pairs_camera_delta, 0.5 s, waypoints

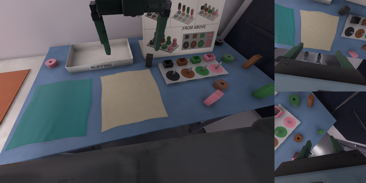R 463 -91 257, 36 42 83, 88 15 -46, 62. L -11 -110 239, 0 55 84, 99 -12 7, 110. Base. Camera 364, 0 -55 -84

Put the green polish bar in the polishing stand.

R: position x=+55 y=+42 z=+60 rotation rx=-1.4 ry=-8.0 rz=+15.9 | L: position x=+0 y=+0 z=+0
